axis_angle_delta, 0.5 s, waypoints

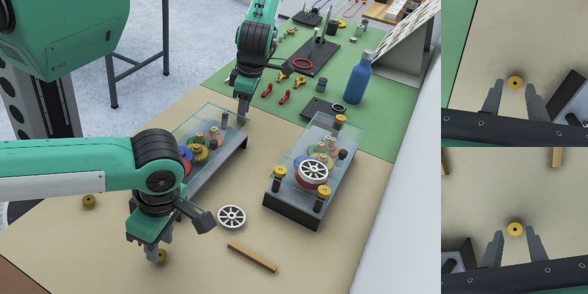R 596 -283 40, 0 1 -100, 12 -99 -1, 35. L 515 167 41, 0 0 -100, 26 -96 0, 35. Base. Camera 843 -570 605, -35 67 -65, 85 52 9

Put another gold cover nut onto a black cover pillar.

right position: 0.1 0.0 -2.5
left position: 0.0 -0.2 -2.6
base: 0.0 0.0 0.0
